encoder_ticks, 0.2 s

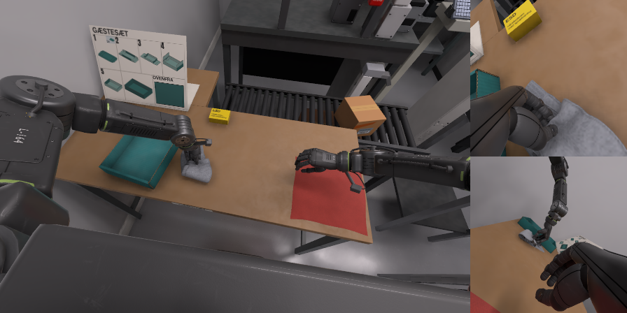R joints 79 50 -130 84 15 41 43, 455 -169 882, 6 46 -89, 13 88 46, 12, tips 12 27 104, 18 51 105, 3 51 105, -11 52 102, -23 54 91. L joints 80 40 -125 93 66 -47 77, 460 207 824, -45 -8 -89, -88 -15 46, 0, tips 13 -37 102, 17 -50 105, 4 -50 105, -11 -46 103, -23 -47 92. Torso joints 817. Base. Head 8 59. Camera 121 9 1471, 51 7 -86, 14 -99 0
2943,2618,566,3005,2223,2515,2537,12,12,27,104,18,51,105,3,51,105,-11,52,102,-23,54,91,2963,2508,627,3102,2795,1515,2923,0,13,-37,102,17,-50,105,4,-50,105,-11,-46,103,-23,-47,92,817,0,0,2048,2142,2718

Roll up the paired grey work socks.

2943,2618,566,3005,2223,2514,2537,12,12,27,105,18,52,105,3,51,106,-11,52,102,-23,54,91,2962,2500,631,3080,2852,1510,2876,0,15,-55,93,16,-36,100,3,-43,102,-11,-44,102,-23,-46,92,817,0,0,2048,2142,2718
